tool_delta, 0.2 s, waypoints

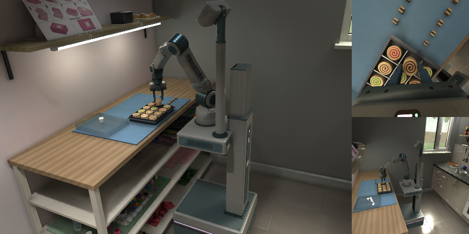R -157 684 1874, -2 99 10, 98 0 22, 42. Base. Camera 781, -2 40 91, 100 6 0

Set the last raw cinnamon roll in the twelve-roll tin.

R498499511500500500499 B500500500
